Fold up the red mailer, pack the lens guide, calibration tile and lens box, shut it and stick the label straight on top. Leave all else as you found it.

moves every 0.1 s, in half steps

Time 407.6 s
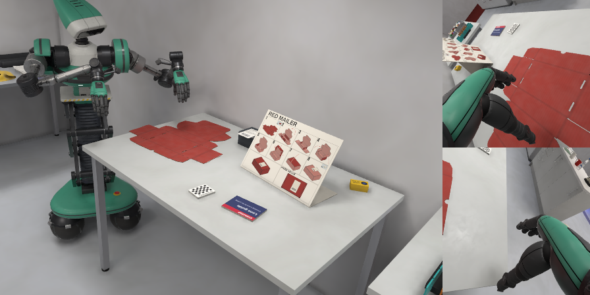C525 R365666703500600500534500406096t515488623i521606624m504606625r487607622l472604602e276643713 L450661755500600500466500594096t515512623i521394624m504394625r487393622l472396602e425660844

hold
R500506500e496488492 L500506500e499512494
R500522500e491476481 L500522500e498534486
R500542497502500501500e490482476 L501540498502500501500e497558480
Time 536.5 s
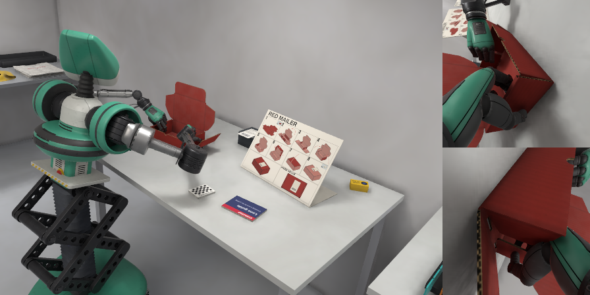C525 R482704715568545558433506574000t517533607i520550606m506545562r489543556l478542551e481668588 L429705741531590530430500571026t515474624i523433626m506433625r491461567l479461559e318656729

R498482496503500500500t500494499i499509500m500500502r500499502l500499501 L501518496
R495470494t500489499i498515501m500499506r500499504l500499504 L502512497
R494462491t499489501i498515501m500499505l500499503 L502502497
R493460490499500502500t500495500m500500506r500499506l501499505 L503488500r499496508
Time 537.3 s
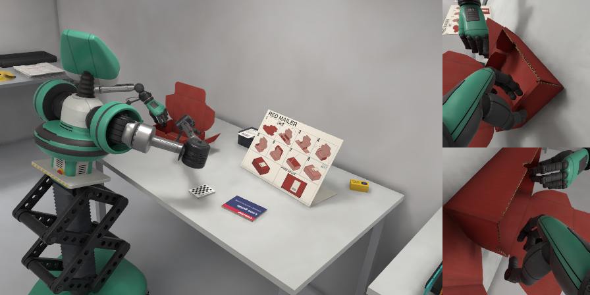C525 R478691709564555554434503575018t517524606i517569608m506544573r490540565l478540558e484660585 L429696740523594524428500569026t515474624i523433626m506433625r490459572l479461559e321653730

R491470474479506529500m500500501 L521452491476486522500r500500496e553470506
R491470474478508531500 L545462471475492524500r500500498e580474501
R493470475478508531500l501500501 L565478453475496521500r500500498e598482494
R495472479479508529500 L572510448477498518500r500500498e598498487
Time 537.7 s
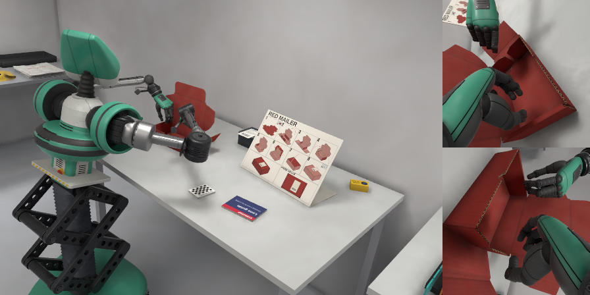C525 R476685704553574541438501578017t517525606i517570608m506544574r490540566l478540559e485654585 L437688734506599508423499564026t515474624i523433626m506433625r490459568l479461559e337648730

R498476482479510529500l501499501 L563538454481500516500r500500498e584512482
R504478488481514530500 L539560469487500511500e555524485
R509478491482518529500 L519566484e524528490
R509480491483520527500 L505570494e506530495
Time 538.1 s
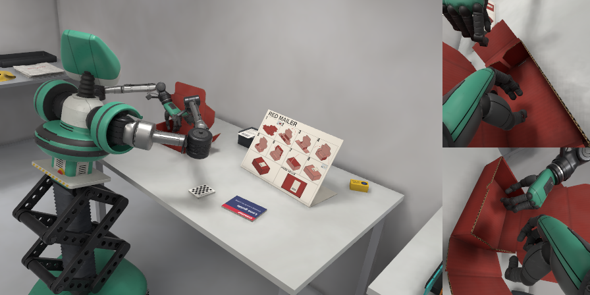C525 R476681700538589526445499584017t517525606i517570608m506544574r490540566l479539560e485651588 L446698727497600499423499564026t515474624i523433626m506433625r490459566l479461559e349651727

R510480493484520526500 L501564496
R512484494485520528500 L498552499500500500500
R512484494486520527500 L500536500
R512488494488516521500 L500518500
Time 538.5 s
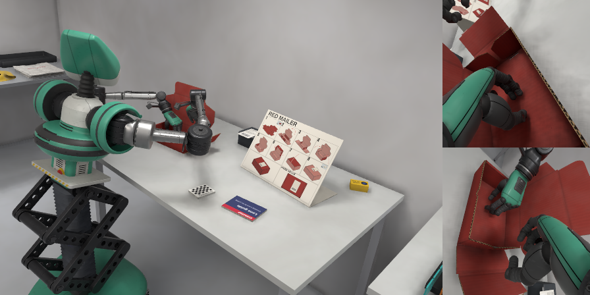C525 R478677698522597511459499591017t517525606i517570608m506544574r490540566l479539560e486649591 L446709727497600498423499564026t515474624i523433626m506433625r490459566l479461559e350656726

R506490495491510513500
R502494497495504506500 L498502499
R500498500499502502500
Lm500499500
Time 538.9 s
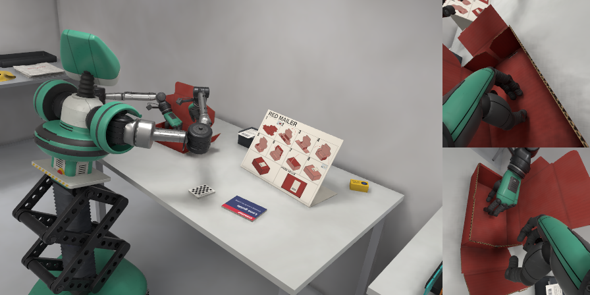C525 R479676697516598506463500593017t517525606i517570608m506544574r490540566l479539560e486648592 L446710726498600499423499564026t515474624i523433626m506433625r490459566l479461559e350657726

hold
Li501499500
hold
R500498497
R498498496
hold
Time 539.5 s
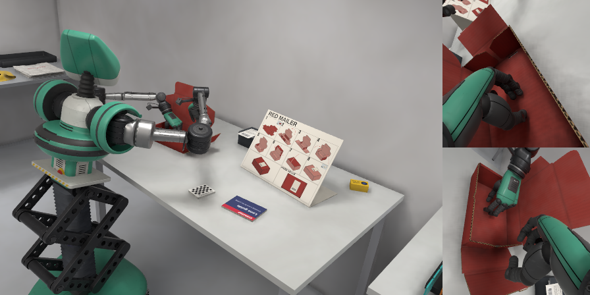C525 R478676697516598506463500593017t517525606i517570608m506544574r490540566l479539560e486648592 L446710726498600499423499564026t515474624i524433625m506432625r490459566l479461559e350657726

R498498499
Li500499500
Lm500500501
Lt500499500
Rt500498503i500503505m500500503
Rt501490512i500513514m499502519 L500502500
Rt500477517i501527516m498523541 Lt500501500i500501500
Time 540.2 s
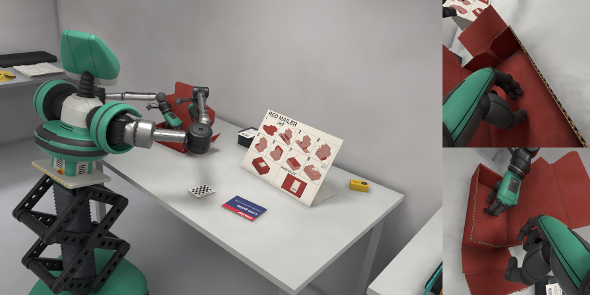C525 R478675697516598506463500593023t517521611i517575615m506543581r490540566l479539560e486648592 L446710726498600499423499564026t515473624i524432625m506433625r490459566l479461559e350657726

R500500500t499469513i504529510m499547544 Lt500501500
Rt499475505i506520502m501558529
Rt498487499i506507499m502535509
Rt499495498i503502499m501519500
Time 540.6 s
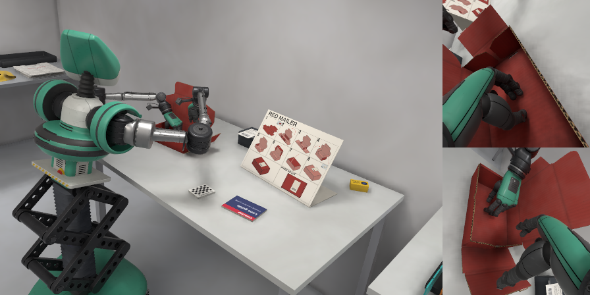C525 R478675697516598506463500593096t516490624i522605625m506599626r490540566l479539560e486648592 L446710726498600499423499564026t515474624i524433625m506433625r490459566l479461559e350657726

Rt499498499
Lm500499500
hold
Lm500498500
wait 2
L500504500i499500500m500499501
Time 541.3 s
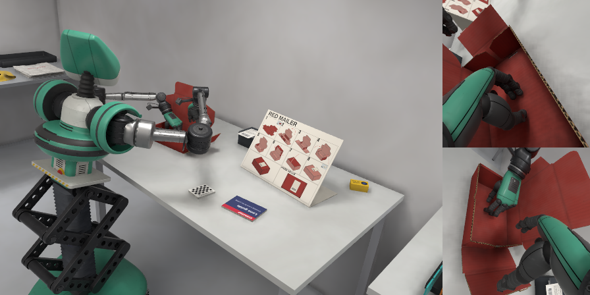C525 R478676697516598506463500593096t515488623i524606624m506606625r490540566l479539560e486648592 L446710726498600499423499564026t515474624i524433625m506432625r490459566l479461559e350657726

L500510500
L500516500
L499520502
L497526500
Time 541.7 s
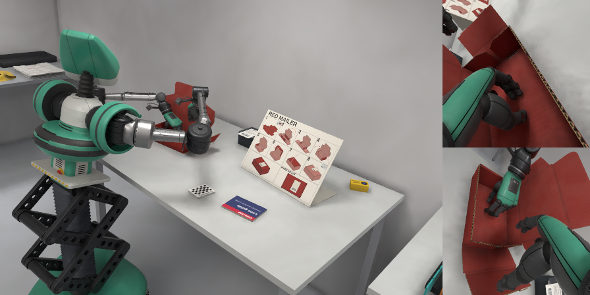C525 R478675696517598507463500593096t515488623i524606624m506606625r490540566l479539560e486648592 L446710726498600499423499564026t515474624i523433625m506433625r490459566l479461559e350657726

L497528500
L497530500i500499500
Lt500499501
hold
L499532502t500498500i500501500m500501500
Lt500493498i500503499m500503499r500500498l500500498
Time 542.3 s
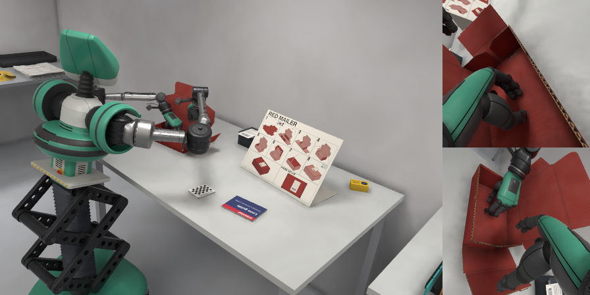C525 R478675696517598507463500593096t515488623i524606624m506606625r490540566l479539560e486648592 L446710726498600499423499564026t515474624i523433625m506433625r490459566l479461559e350657726

Lr500500497
Lt500493499r500500497l501500497
Lt500490498i500505499m500503499r500500497
Lt501487497i499506499m500504499r500500497l501499498
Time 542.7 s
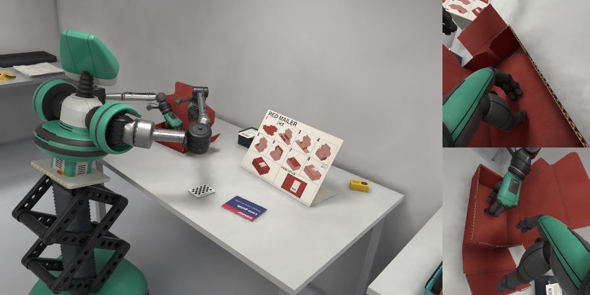C525 R478675696517598507463500593096t515488623i524606624m506606625r490540566l479539560e486648592 L446710726498600499423499564025t515474624i524433625m506436624r490460563l479461556e350657726

Li499506499r500500497l500500498
L498530499m500501500r500500497l500500498
Lt500491499i500503500r500500497l500500498
Lt500496500i500501501m500498501l500499498
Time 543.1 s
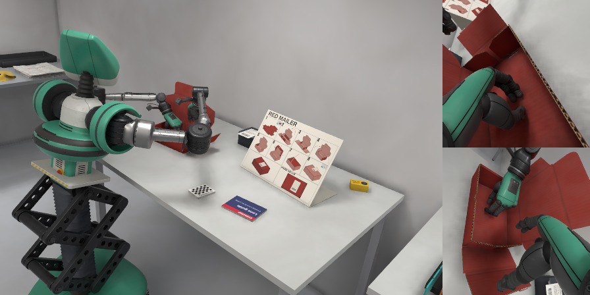C525 R478675696517598506463500593096t515488623i524606624m506606625r490540566l479539560e486648592 L446710726498600499423499564014t516467622i523438624m506439623r490460559l479461554e350657726

L497530500i500499501m500497501r500499498
Lt499501501i500498501m500497501l500499499
Lt499502501i500497501m500497501r499498500l500499500
Lt499503501m500497501r499499502l500500502
Lt499504501i501496501r500500503l500501503
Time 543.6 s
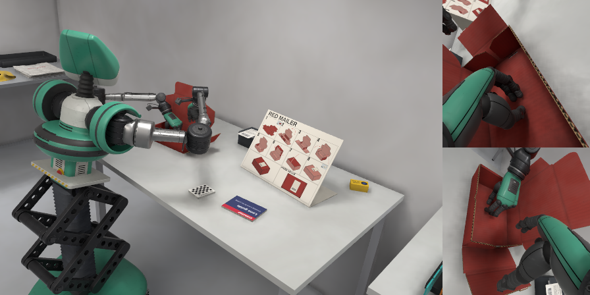C525 R478675696517598507463500593096t515488623i524606624m506606625r490540566l479539560e486648592 L446710726499600499423500564015t516467623i523438624m506437624r490458559l478459553e350657726

Lm500497501r500501503
Lt499505501r500501503l501501502
Lt499505502m500496502l501500502
Lr500500502
L497532500l500500502
Lr500500501
hold
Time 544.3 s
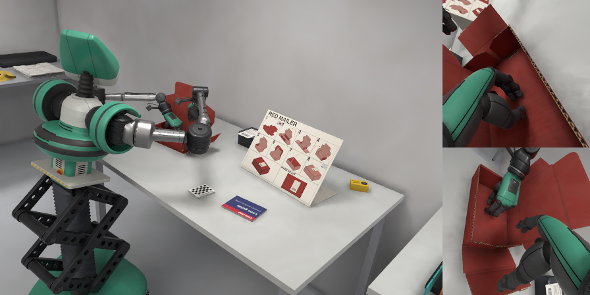C525 R478675696517598507463500593096t515488623i524606624m506606625r490540566l479539560e486648592 L446710726499600499423499564015t516467623i523438624m506437624r490460564l479461558e350657726

Lr500501501
hold
hold
hold
Lt499506502l500500501
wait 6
R512504497499506502500t500510501i500491501m500496500
R522504486499512504500t500516501i500486501m500490500
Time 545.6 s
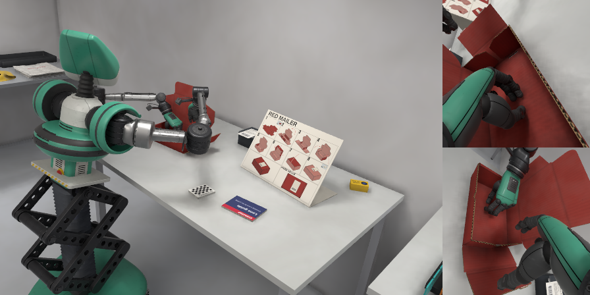C525 R479675695516599506466500594093t515493624i523600625m506603625r490540566l479539560e486648591 L446710726499600499423499564015t516467623i523438624m506437624r490460565l478461559e350657726

R535506476500520507500t500517501i500485501m500488500
R545506468499526509500t500515500i500486500m500488500e500492458
R549506466499528509500t500513500i500487500m500488500
R547506465499528509500t500512500i500488500m500488500
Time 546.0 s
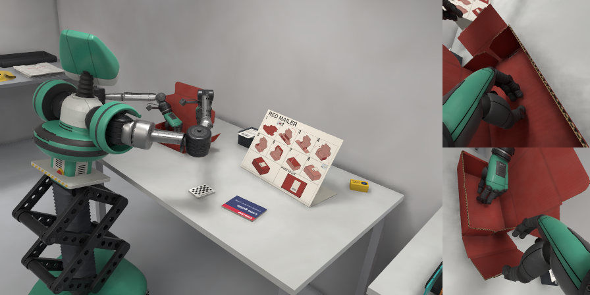C525 R487676688511599503483499599057t515513624i523581625m506587625r490540566l479539560e486647583 L446710726499600499423499564015t516467623i523438624m506437624r490460565l478461559e350657726

R547508465497528510500t500504500i500495500m500488500
R550508465497528510500t500502500i500495500m500489500
R550508465499528509500t500502500m500495500
R547508465499526509500m500497500
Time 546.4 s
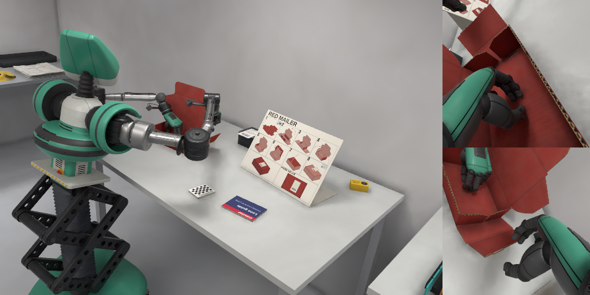C525 R495677680505600501502499600044t515516624i523575625m506576625r490540566l479539560e485647575 L446710726499600499423499564015t516467623i523438624m506437624r490460565l478461559e350657726

R543512467499526509500
R539520474497524508500t500510499i500495500m500494499r500500498l500500498
R522544486498514503500t500501500i500499500m500499500r501500500l500501500
R507568500499506502500t500508499i500496499m500496499r500500499l500500499
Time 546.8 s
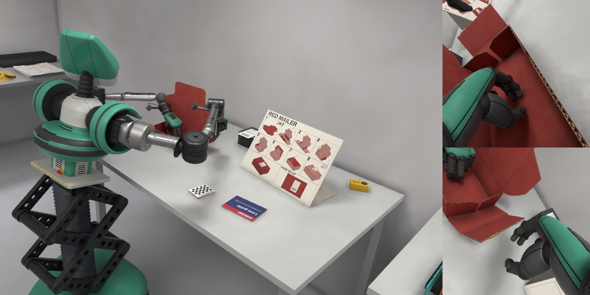C525 R502683674501600500517500598035t515522624i523572625m506572625r490540565l479539559e483647570 L446710726499600499423499564015t516467623i523438624m506437624r490460565l478461559e350657726

R497582508t500496501i500502500m500502501r500500501l500500501
R495584511t500497501
R489576515e499512504
R484564518500498500500e502508511
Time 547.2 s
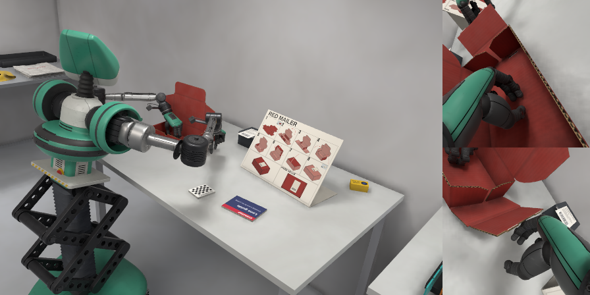C525 R500699676500600500518500598039t515520625i523574625m506574626r490540566l478539559e483651570 L446710726498600499423499564015t516467623i523438624m506437624r490460565l478461559e350657726

R476542527500496500500
R469522532500492500500
R471504533504488501500
R475498529507482500500
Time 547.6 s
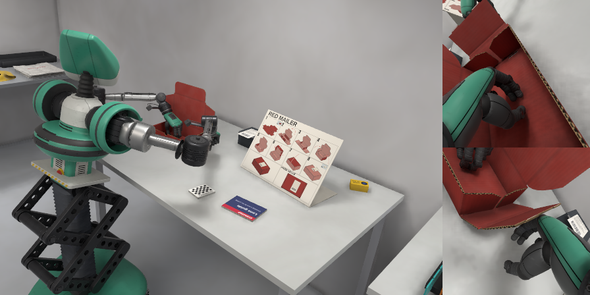C525 R494703682500600502511498599039t515520625i523574625m506574626r490540566l478539559e484653574 L446710726499600499423499564015t516467623i523438624m506437624r490460565l478461559e350657726

R484490523513476499500
R490484517519470501500
R497482515523468502500i501501501
R497484515525470503500
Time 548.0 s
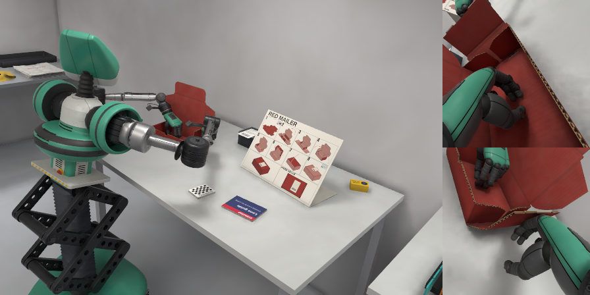C525 R491699686498599516489484598040t515520625i524574626m506574626r490540566l478539559e483654573 L446710726499600499423499564015t516467623i523438624m506437624r490460565l478461559e350657726

R496488516524470505500
R494488518525470506500
R493488520526470509500
R492490521523470509500i500500499
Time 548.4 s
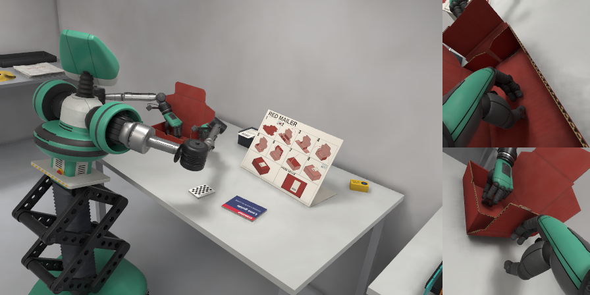C525 R489696689489594532470466589040t515520625i524574626m506574626r490540566l478539559e483657573 L446710726499600499423499564015t516467623i523438624m506437624r490460565l478461559e350657726

R491492523523470509500
R490492525522468511500
R491494526519468511500i500502500
R489494529517466510500
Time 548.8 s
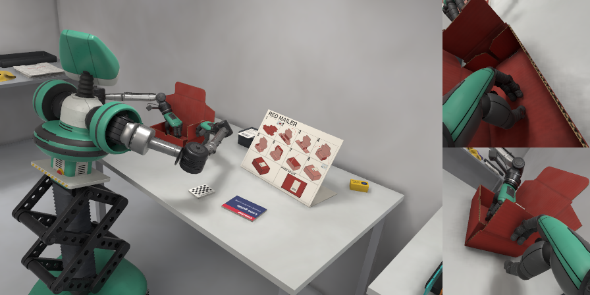C525 R486693694474587542454451574039t515520625i524573625m506574626r490540566l478539559e482663580 L446710726498600499423499564015t516467623i523438624m506437624r490460565l478461559e350657726

R485494531516466512500i499502500
R481496533513466512500e493518571
R479500536510470510500e492510573
R475504539507474507500i500503501e489506571
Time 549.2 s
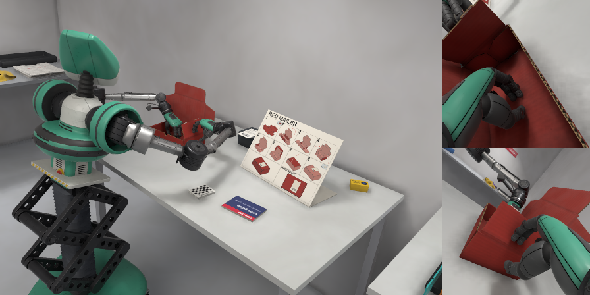C525 R481692701458580542443440557039t515520625i523573625m506574626r490540566l478539559e481668595 L446710726498600499423499564015t516467623i523438624m506437624r490460565l478461559e350657726

R473510535504480505500i501503501e489506556
R473516530500488500500i501505501
R478522524495496494500
R483524520491500486500m501503501
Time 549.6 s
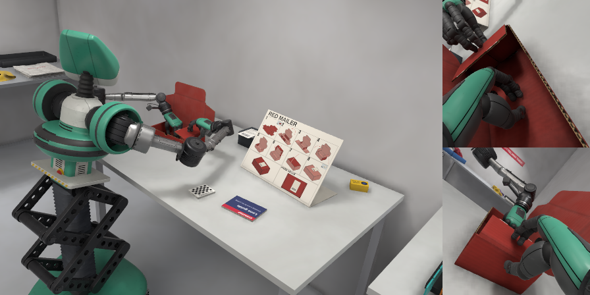C525 R476693706456581539438441552040t515520625i524576626m506572624r490540566l478539559e479668603 L446710726498600499423499564015t516467623i523438624m506437624r490460565l478461559e350657726

R487524515486502475500i500499500m501504501
R490522510482504467500i500498500m501503501
R493520507482504463500m500502501
R494520505485502462500
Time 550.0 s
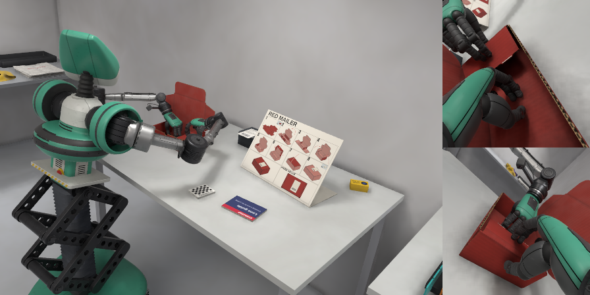C525 R474697707476593529428463558042t515519625i524575626m507576626r490540566l478539559e481665603 L446710726499600499423499564015t516467623i523438624m506437624r490460565l478461559e350657726

R494518505488502462500
R495518506491502461500i500499500m500499500
R495518506494500461500m500498500e508474496
R495518504495498462500i500498500
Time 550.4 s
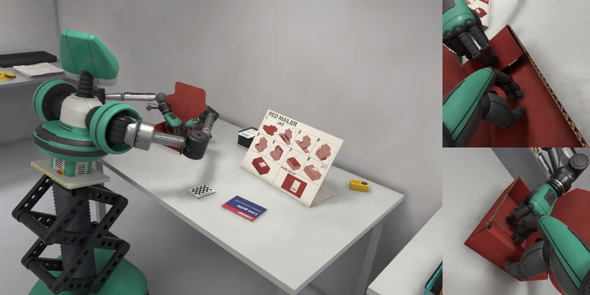C525 R473701707504597524421488560041t515519625i524575626m507575626r490540566l478539559e482660602 L446710726499600499423499564015t516467623i523438624m506437624r490460565l478461559e350657726

R496514502495498469500
R499512502496498478500
R500508503498498489500
hold
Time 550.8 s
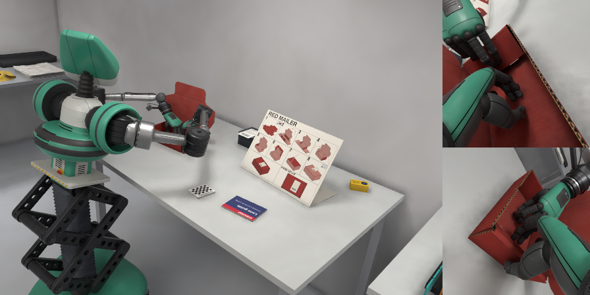C525 R473702707517596522420500560040t515519625i524574626m507574626r490540566l478539559e483657602 L446710726499600499423499564015t516467623i523438624m506437624r490460565l478461559e350657726

R502506504500500500500
hold
R503504502
R503504502498498499500m500496500
R504512501497496490500t500509498i500496499m500495498r500500499
R504518498496494482500r500500498l501500498
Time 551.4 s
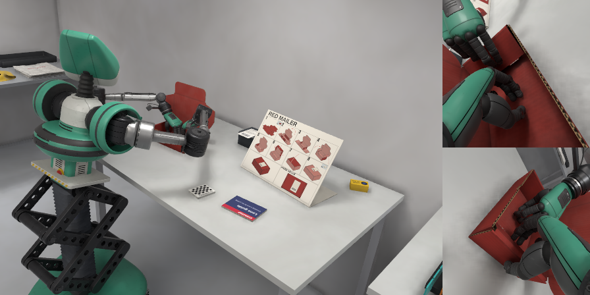C525 R473702707518596522419501559039t515519625i524574626m507572626r490540566l478539559e483657603 L446710726499600499423499564015t516467623i523438624m506437624r490460565l478461559e350657726

R503520500496494478500i500495499r500500497
R502518501496496478500t501506500i500496500m500499500l500500498
R500516503495498477500t501506500i500496500m500498500r500501498l500501498
R500516503495498477500t501507499i500496500m500497500r500501498
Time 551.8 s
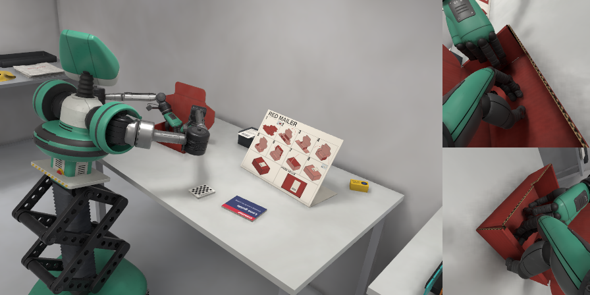C525 R474705706534592520419518556029t515526624i523570625m507569624r490540563l479540557e483656604 L446710726499600499423499564015t516467623i523438624m506437624r490460565l478461559e350657726

R500516503495498477500t501509498i500495499m500496499r500500497l500501498
R499516504495498479500t501509498i500495499r500500497l500500498
R500514503497498488500t500506499i500497500m500499500l500501498
Rt500504499i500498500m500501501r500501497l500501498
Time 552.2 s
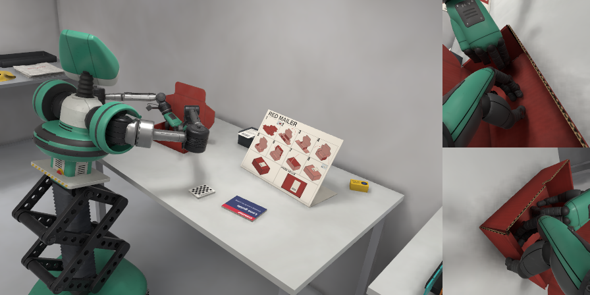C525 R474706706546587518422530554027t516525624i523569625m507565623r490541560l478541554e483655605 L446710726499600499423499564015t516467623i523437624m506436624r490460565l478461559e350657726

Rt500503499m500502501r500501498
Rt500502500i500499500r500501500l501499500
Rt500505499i500498500r500500502l501499502
Rt501517496i500492498m499495498
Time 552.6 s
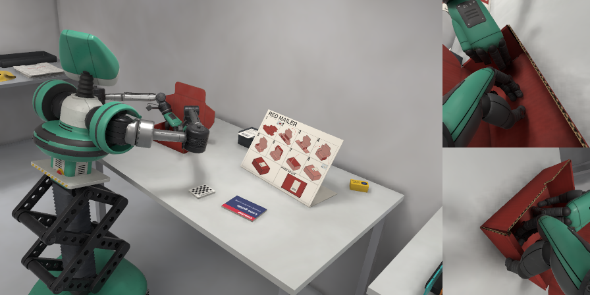C525 R474707706546587518422531554029t515525624i523569625m507567624r490542559l479540554e483655605 L446710726499600499423499564015t516467623i523437624m506437624r490460565l478461559e350657726

R506506502t501521494i499490498m499492498l500500501
R507506500t501521494i499489498l500500499
Rt501521494i499488497m500493498r500500499
R507504500t502522493i499487497m500492497
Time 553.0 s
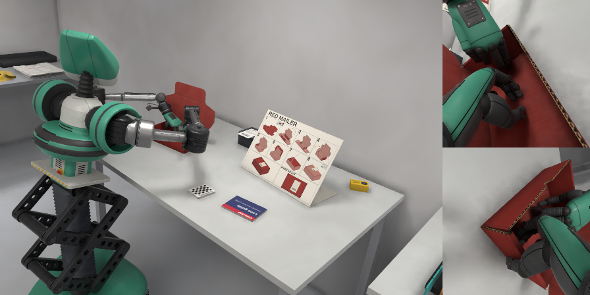C525 R474707706546587518421530554024t515528624i523569625m506565624r490541560l479540554e483655605 L446710726499600499423499564015t516467623i523437624m506437624r490460565l478461559e350657726

R507504500t502522493
R506504502t502523492i499486496m500491496r499501499
R506502502t502523492i499486496m500491497l500501499
Rt502523492i498486496m500491497
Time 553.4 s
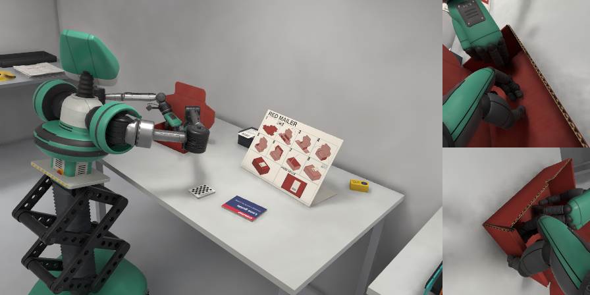C525 R475707705546587518422531554015t515533623i524564624m506560622r490542559l478541553e483655605 L446710726499600499423499564015t516467623i523438624m506437624r490460565l478461559e350657726

R503502502t503523491i498487496m499491497r500500499
Rt503524491i498488497
R500500503t503524490m500493497r500500499
Rt503525489i499489496m500492497l500500499
